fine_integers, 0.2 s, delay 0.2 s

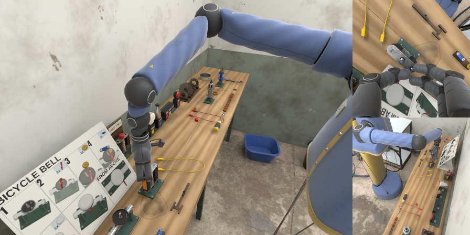R 700 170 111, 0 1 -100, -66 75 1, 0, tips 0 -12 159, 15 14 161, -15 6 158. Base. Camera 333 610 736, 39 -75 -54, -88 -47 2
69988,17039,11127,-11144,29364,108,0,0,-1172,15882,1517,1363,16066,-1517,605,15786,0,0,0

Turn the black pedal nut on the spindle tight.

69871,17161,11102,-13138,28547,57,505,0,-1532,15882,1517,1617,16073,-1517,1062,15906,4,1,-3
